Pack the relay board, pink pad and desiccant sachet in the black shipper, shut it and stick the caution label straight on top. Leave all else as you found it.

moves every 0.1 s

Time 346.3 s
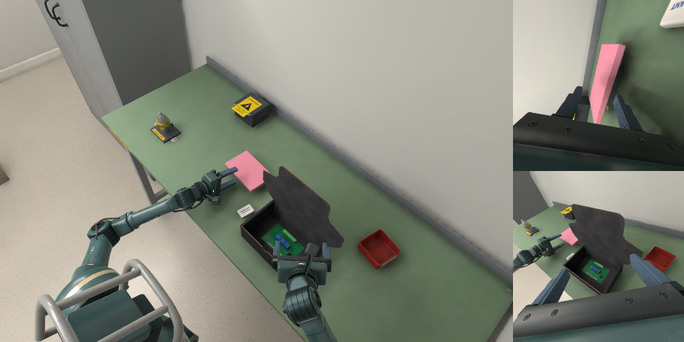C552 R530715355510551585599494492110e553744270 L480773455576520561484598487058e370775392

L511503509
L511502509
L510503508
L506502505
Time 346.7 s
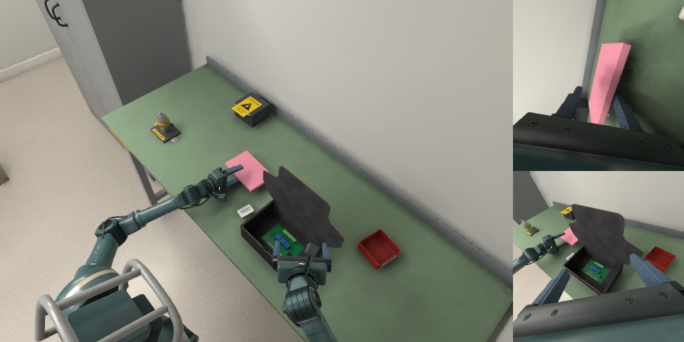C552 R530715355510551585599494492110e553744270 L484774459576521561484598487058e376775393

hold
hold
L499500500500500500460
L499500500500500500460
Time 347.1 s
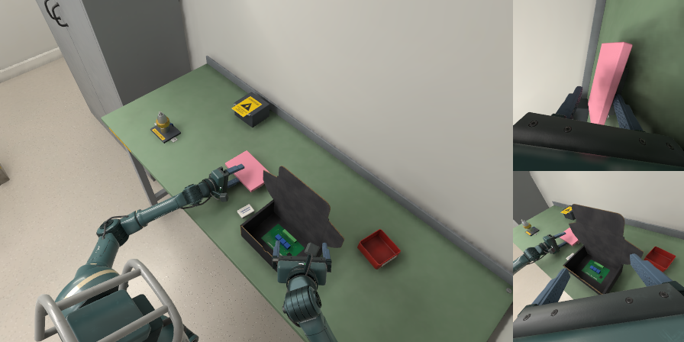C552 R530715355510551585599494492110e553744270 L485774459576521561484598487056e376775393

L500500500500500500460
L500500500500500500460
hold
hold
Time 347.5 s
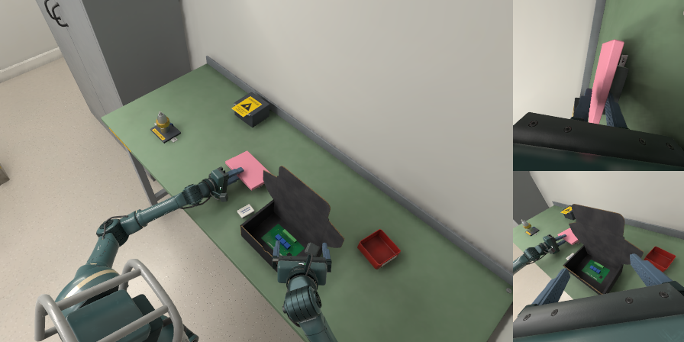C552 R530715355510551585599494492110e553744270 L485774459576521561484598487020e376775393

hold
hold
R501500500 L500499500
R505497501 L497489497
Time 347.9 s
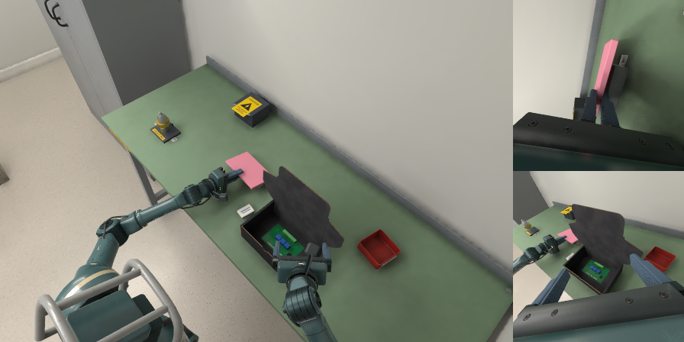C552 R530715355510551585599494492110e553744270 L485774459576521561484598487009e376775393

R510494502 L492478493
R514491501499501501500 L485473486499500502500
R518488500 L479473479497500504500
R520485498499502501500 L474476471496499505500
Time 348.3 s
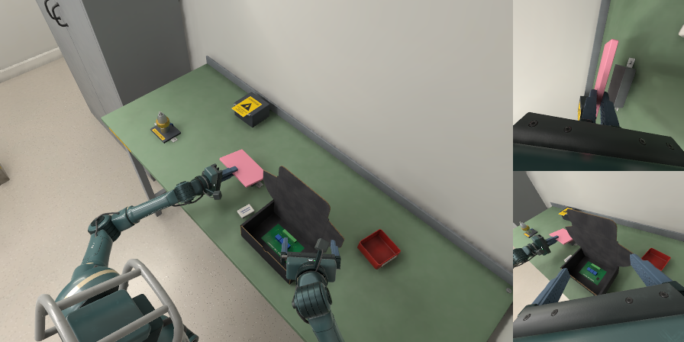C552 R535712355511552585599495491110e553742270 L480765455576523561482597486009e369769394

R521484495499502501500 L473481465495499506500
R522483495499502501500 L478482460493499507500
R523483497499501501500 L486482457493499508500
R522486498499501501500 L497482456494499508500
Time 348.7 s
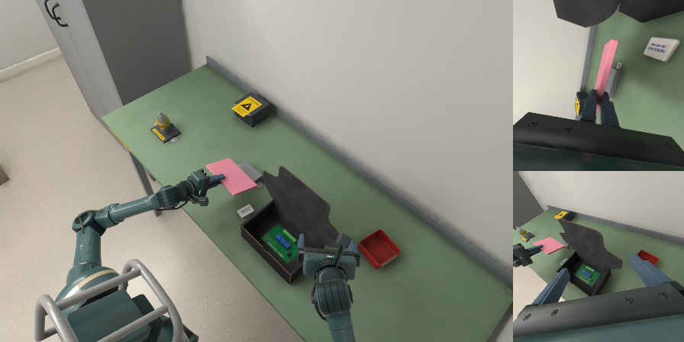C552 R544704353512554584599496489110e554737269 L470756439572535560474594477009e360762395

R520488500 L506483456494498507500
R517490501500501500500 L516484456494498507500
R513493501 L523487458494499507500
R507496500 L528489461495500505500
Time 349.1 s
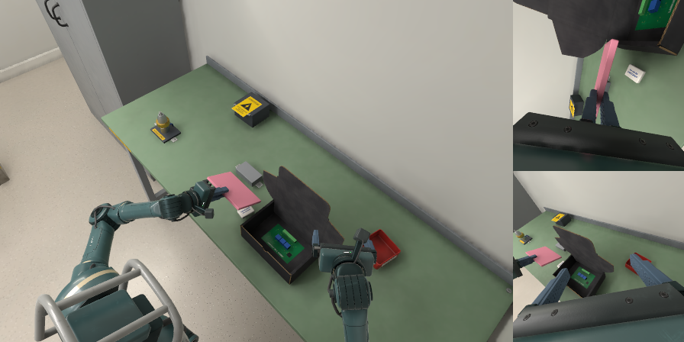C552 R553699353512555583599497488110e554734270 L474748419566548558464588468009e377760400

L531491463496499504500
R500500500 L534493465496499504500
L536495466497500504500e551482500
L538497467497500503500e544470499
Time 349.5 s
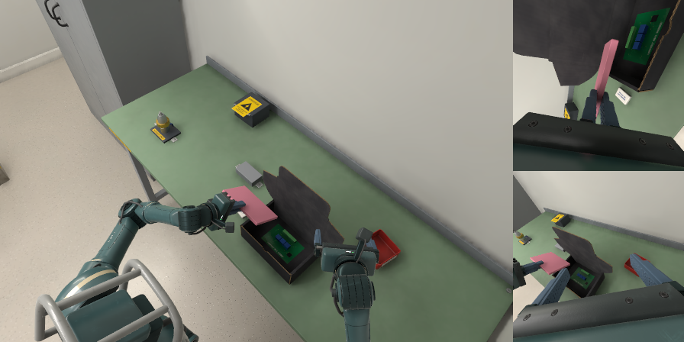C552 R554699353512554583599497488110e554734270 L488744403562556555459583462009e401754402

L538498468497500503500e539463497
L538500470498500502500e539468492
L538501471498500502500e539475488
L533502476e533479487
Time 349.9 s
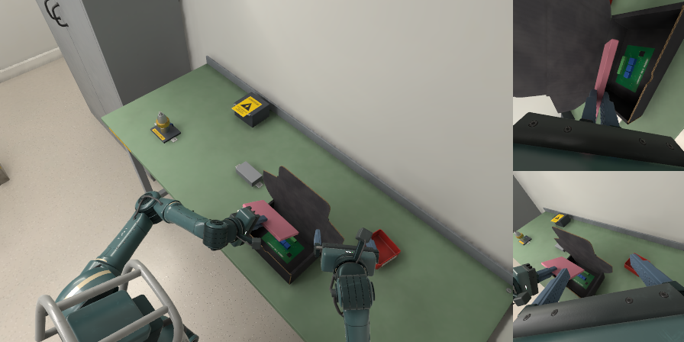C552 R554699353512554583599497487110e553734270 L505744389559560554456580459009e419740399

L525501482499500501500e524486489
L513501491
L504500497
hold
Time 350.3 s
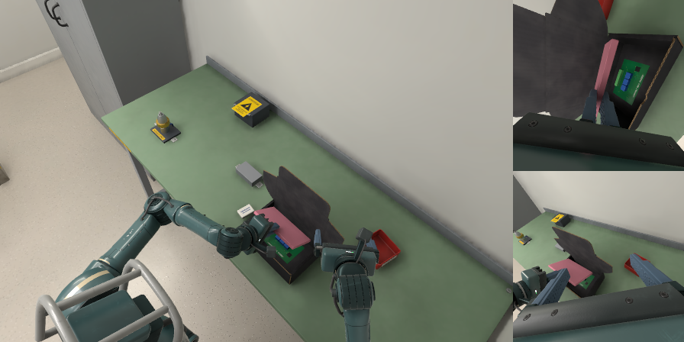C552 R554699353512554583599497488110e554734270 L514744383558562554455579458009e426737395

L500500500
L501502501
L504512503
L507523505
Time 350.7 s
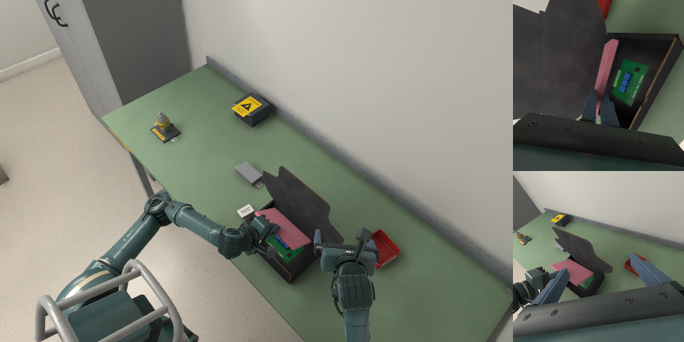C552 R554699353512554583599497488110e554734270 L515748384558562554455579458009e425738395

L509529507
L509531507
L506528505
L504525503
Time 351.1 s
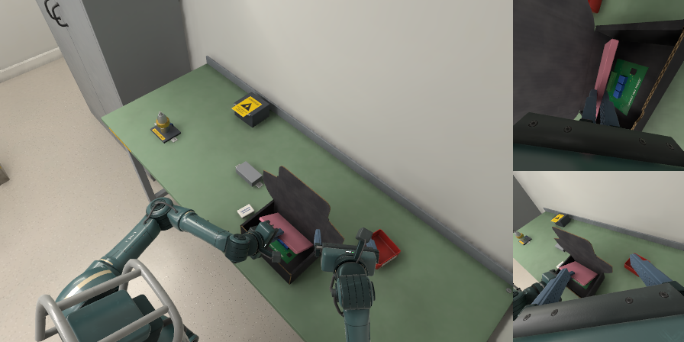C552 R554699353512554583599497488110e554734270 L519761386558562554455579458009e425744395

L503523502
L502520502
L501513501
hold
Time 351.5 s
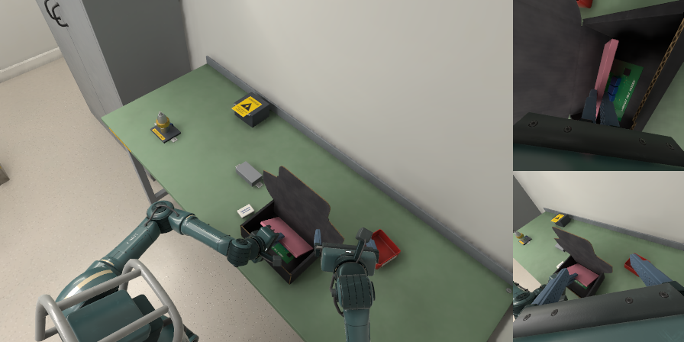C552 R554699353512554583599497488110e554734270 L519768387558561554455579458009e424749395

hold
hold
L500499501498500501540
L502498502497500503540
L503498502495500506540
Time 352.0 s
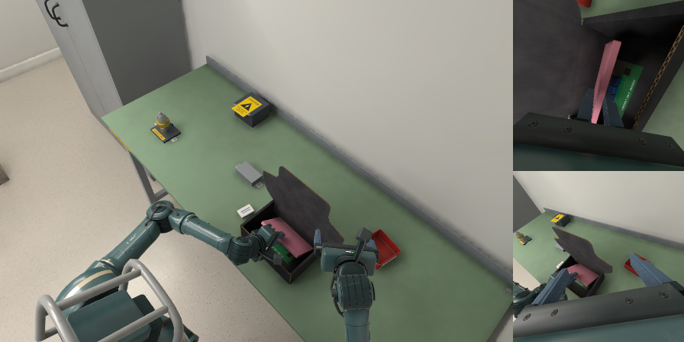C552 R554699353512554583599497488110e554734270 L520768388557564552453577457022e424748395

L503500502492500509540
L502501501490500511500
L500503500489500512500
L499506498489500511500
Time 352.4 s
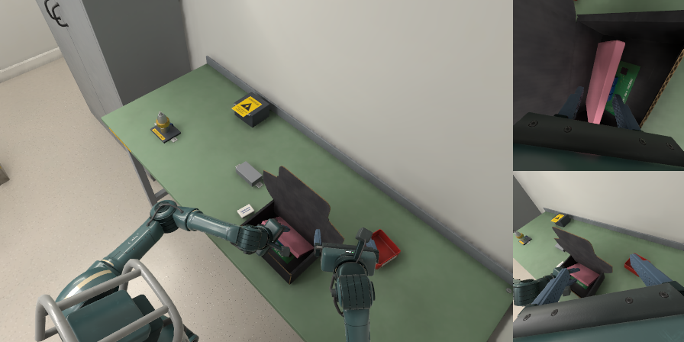C552 R554699353512554583599497488110e554734270 L520768388545579542442562446058e429745393

L498510498489500511500
L497512497490500512500
L496513497490500512500
L496512496490500511500
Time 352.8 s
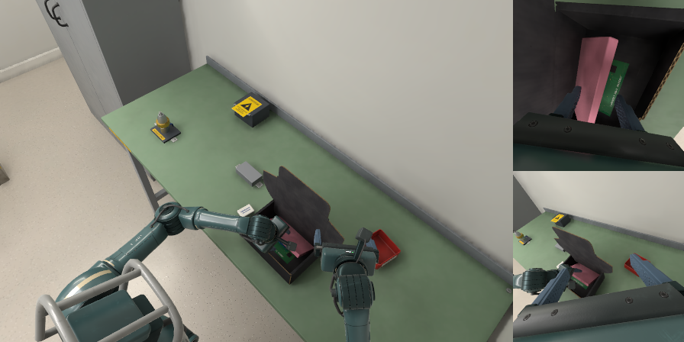C552 R554699353512554583599497488110e554734270 L519773387530591528433541438062e433744390

L496508497491500509500
L495492496495500505500
L494475494
L491463492500500500500
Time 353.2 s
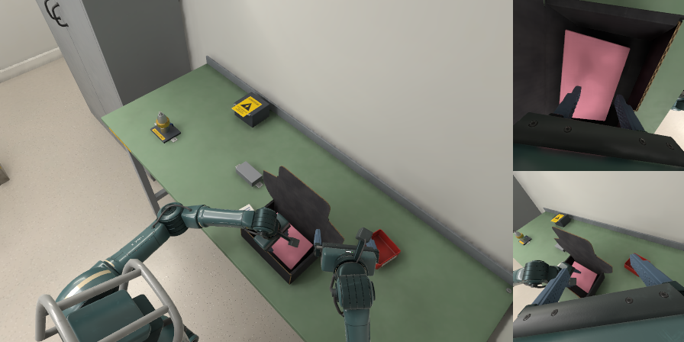C552 R554699353512554583599497488110e554734270 L517772385522596520430529435062e435741389

L487457492e495467504
L480456496499501500500e482456510
L471461501497501499500e473463514
L461475509493501497500e458479521
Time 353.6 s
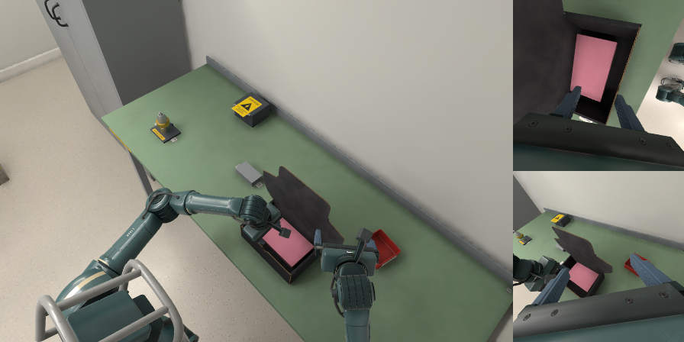C552 R554699353512554583599497488110e554734270 L508751383523596518430529435062e428725393

L456491516489502495500e449499525
L457506521486503494500e445518524
L461516523484503493500
L467520522483503493500
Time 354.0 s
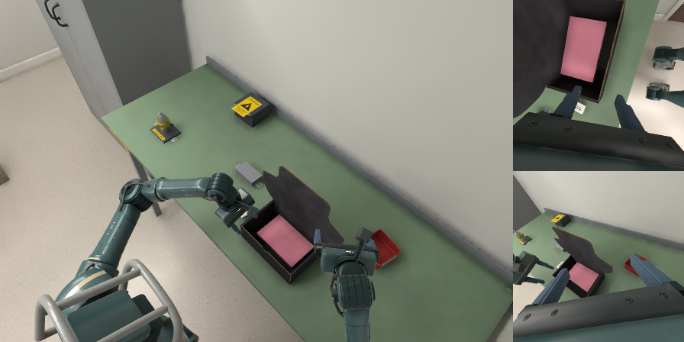C552 R554699353512554583599497488110e554734270 L490752391532595498430522433062e404731403

L471521520483503493500
L475520518484503493500
L479518516484503492500
L482516514483503492500
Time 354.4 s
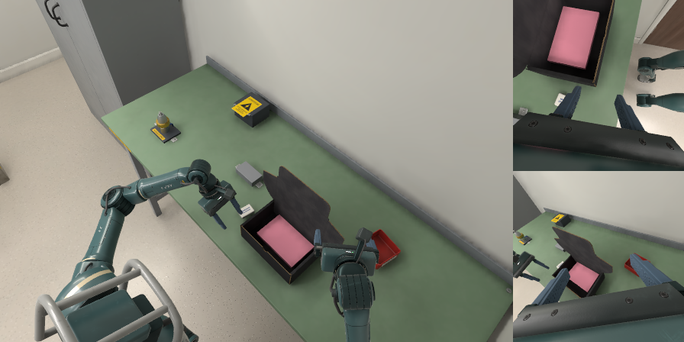C552 R554699353512554583599497488110e554734270 L479760398541588476429514431062e387743404

L484514513483504493500
L486512511483504493500
L487510510484503492500
L489508508485502493500
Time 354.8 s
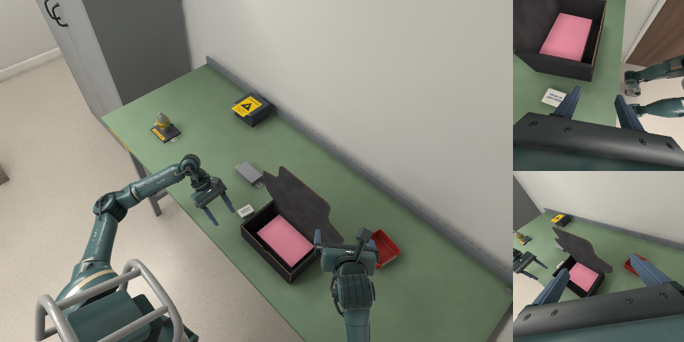C552 R554699353512554583599497488110e554734270 L472766403548573452426505433062e379751403

L492506507487502494500
L496504503493502497500
L499502501498501499500
L500500500
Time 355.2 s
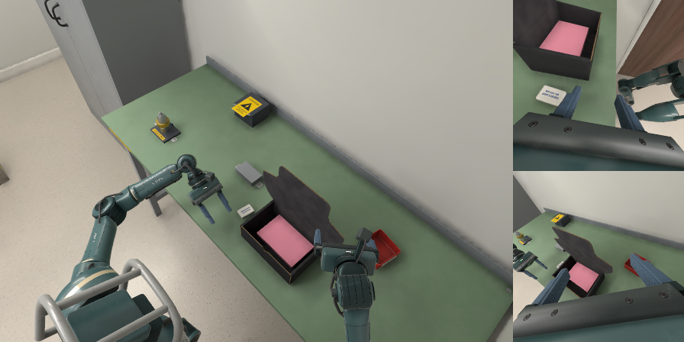C552 R554699353512554583599497488110e554734270 L469768405552561441424501435062e378754402

hold
hold
B504505496
B511512491
B519519485
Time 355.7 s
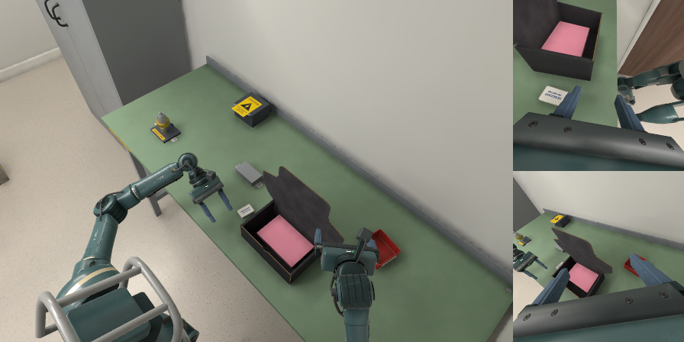C552 R554699354513554583599497486110e553734271 L470768408551562440424501435062e379754405

B524525480
B528529477
B529530476
B528528477
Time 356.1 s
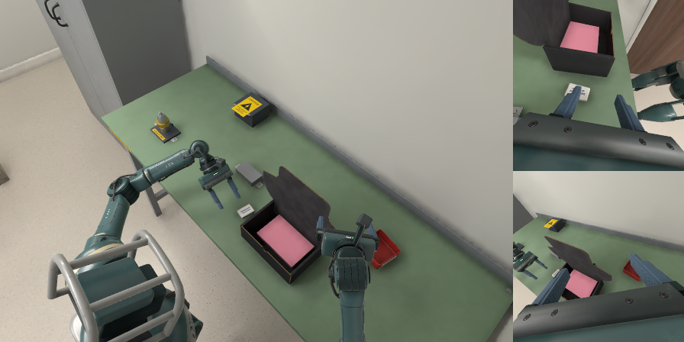C552 R557699363519554582598497480110e550734280 L477768422547561437419501441062e386754425

B523524480
B517518485
B511511491
hold
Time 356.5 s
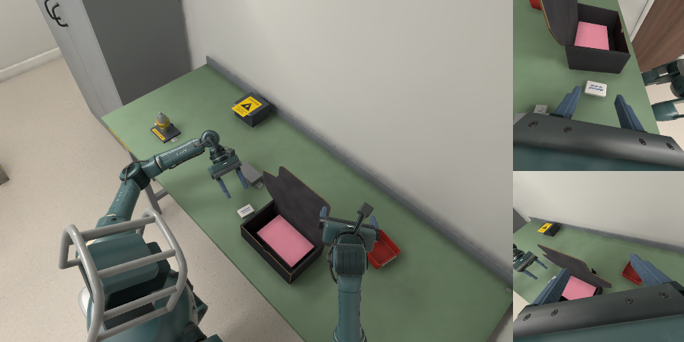C552 R559699368523554581597497475110e549734285 L483768431544561434417500445062e392754439

hold
hold
hold
hold
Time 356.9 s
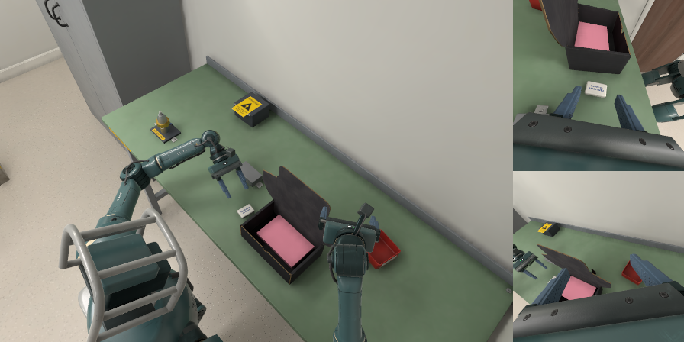C552 R560699368523554581597497475110e549734285 L483768430544561434417501445062e391754438

hold
L503508496500500500518
L506517492
L508522489
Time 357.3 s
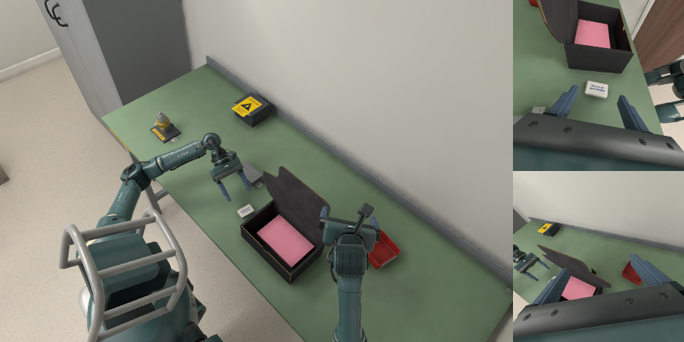C552 R560699368523554581597497475110e549734285 L484772429544561435417501445077e392756438

L509520488
L508517488500499501500
L508514488
L508513488500500500500
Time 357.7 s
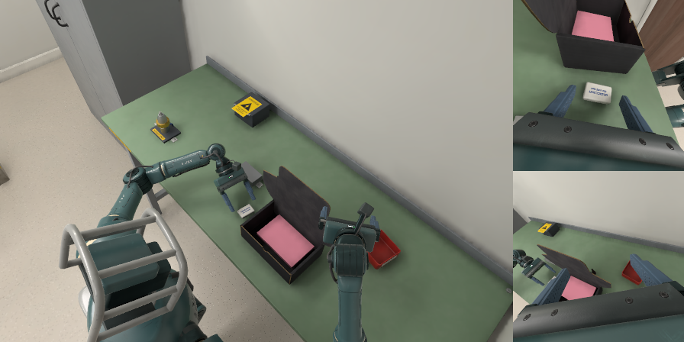C552 R560699368523554581597497475110e549734285 L488779423544562435417500444080e393759437

L507511489
L504506493
hold
hold
L500500500500500500496
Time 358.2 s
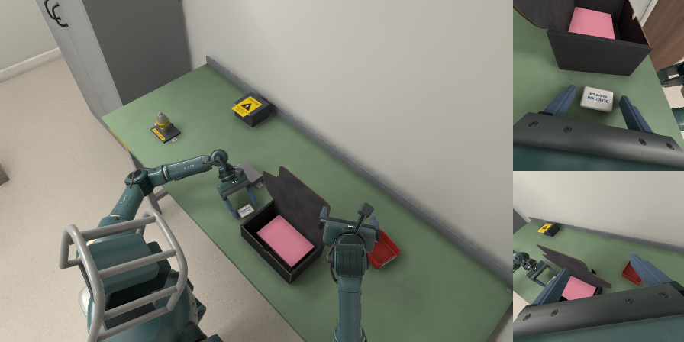C552 R560699368523554581597497475110e549734285 L490782420544562435417500444080e394761437

hold
hold
L500500500500500500496
hold
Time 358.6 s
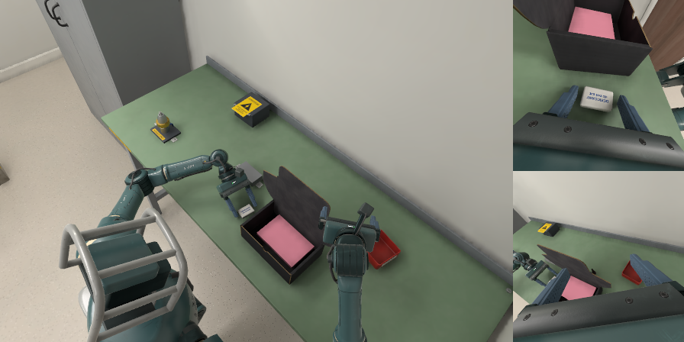C552 R560699368523554581597497475110e549734285 L490782420544562435417500444072e394761437

L500500500500500500496
hold
L500500500500500500496
hold
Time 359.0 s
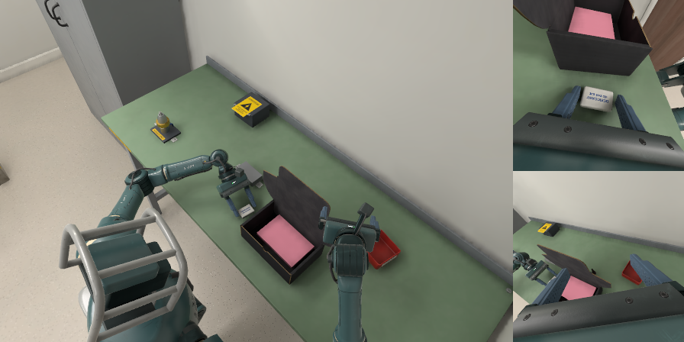C552 R560699368523554581597497475110e549734285 L490782420544562435417500444064e394761437

L500500500500500500496
hold
L500500500500500500496
hold
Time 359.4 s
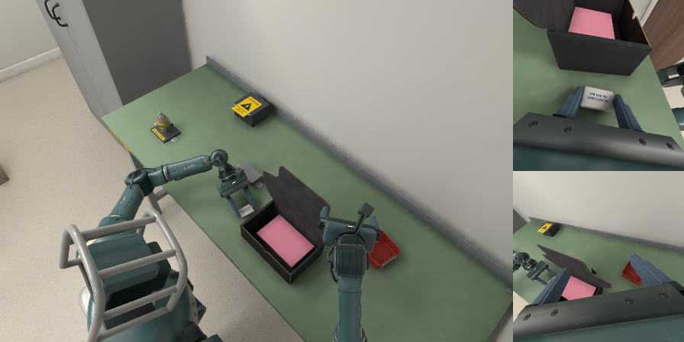C552 R560699368523554581597497475110e549734285 L490782420544562435417500444056e394761437

L500500500500500500496
hold
hold
L500500500500500500496
hold
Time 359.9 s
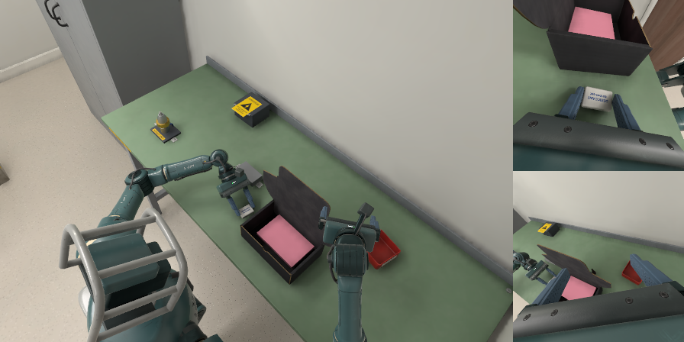C552 R560699368523554581597497475110e549734285 L490782420544562435417500444052e394761437

L500498500500500500496
L500488500
L500475500500500500496
L501464498500497500500
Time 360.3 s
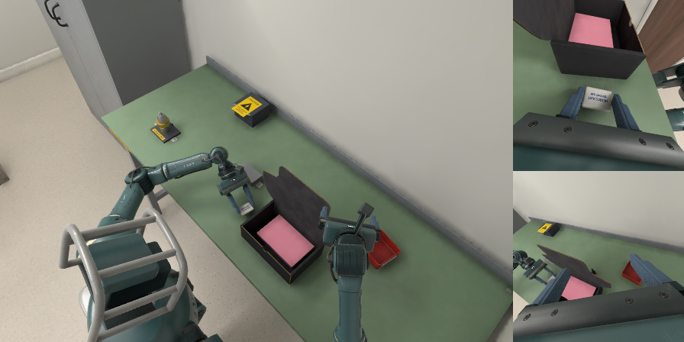C552 R560699368523554581597497475110e549734285 L490779420544562435417500444051e394759437

L503458495500495501506
L508458488501492501500
L515461480502489502500
L523472473501488502500
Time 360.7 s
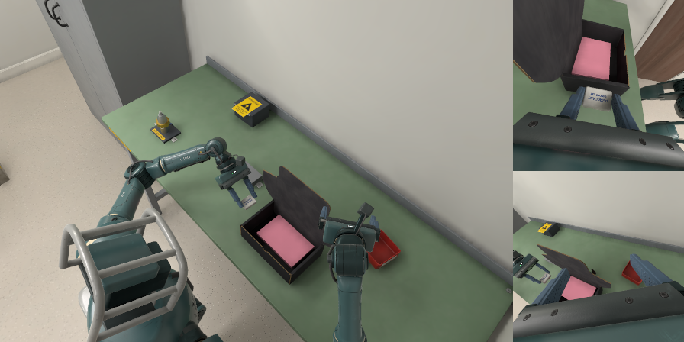C552 R560699368523554581597497475110e549734285 L492761417549563440423500436050e396751439

L529484468501488501500
L533494465501489501500
L534499466501490501500
L536503467501491502500
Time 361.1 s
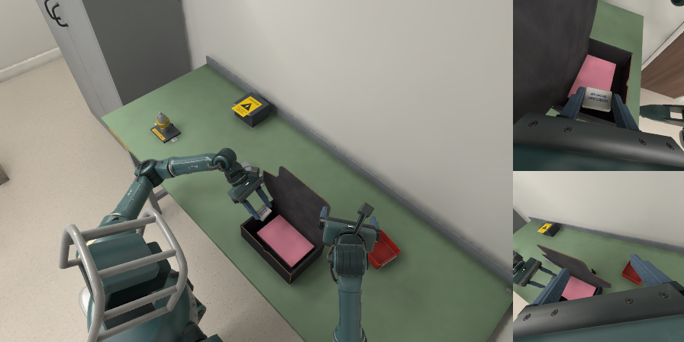C552 R560699368523554581597497475110e549734285 L506755402557566451435500424050e408748438

L535506469501491502500
L530506475501492501500
L524504483501494500500
L513502491
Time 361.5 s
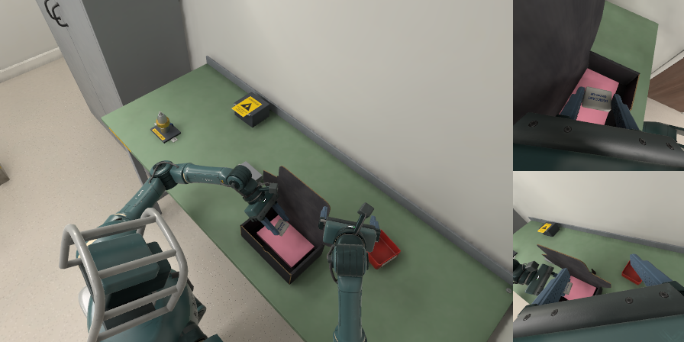C552 R560699368523554581597497475110e549734285 L520757390561568460445500416050e421746435

L504501497
hold
hold
L506512497
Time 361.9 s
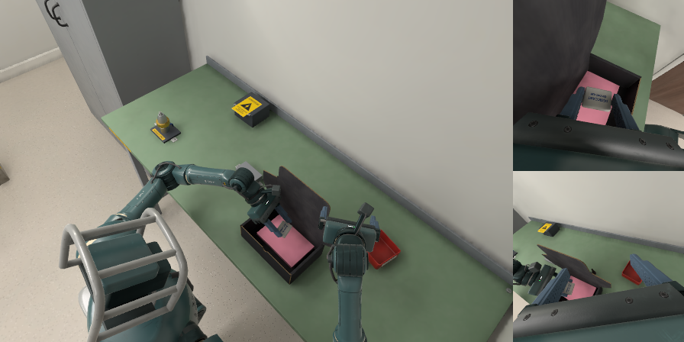C552 R560699368523554581597497475110e549734285 L523758389562568461446500416050e422746434

L511524494
L511528494
L507526497
L503524498
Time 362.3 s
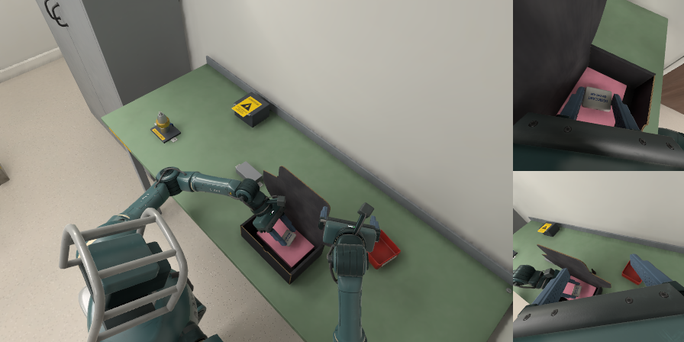C552 R560699368523554581597497475110e549734285 L527770386562568461446500416050e424751432

L501520499
L500512500e499502500
hold
hold
